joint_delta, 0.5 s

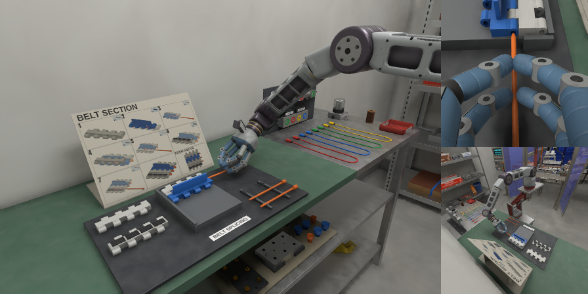R joints 84 78 53 59 70 -37, 429 -692 62, 79 14 -59, 17 -98 0, 0, tips 18 -7 146, 18 6 146, -18 9 146, -18 -9 146. Torso joints 584. Base. Camera 841 39 490, -44 -81 -39, -87 49 -3

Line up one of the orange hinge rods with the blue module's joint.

R485498506509488503500t500502499i500496498m500496499r500505498
